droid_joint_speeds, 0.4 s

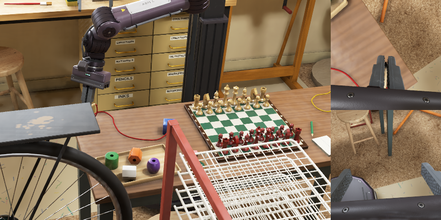R joints 14 60 -45 124 -44 -8 -140, 356 -55 160, 16 72 -68, 98 -19 3, 110. L joints 34 66 -42 73 -63 -30 -49, 506 543 103, 21 24 -95, 77 -64 2, 4. Torso joints 815. Camera 764 1963 1062, -29 -78 -56, -95 30 7

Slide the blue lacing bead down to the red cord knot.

[0.00, 0.00, 0.00, 0.00, 0.00, 0.00, 0.00, 0.00, 0.38, -0.47, -0.03, -1.28, -0.03, 0.12, -0.27, 1.00, 0.000]
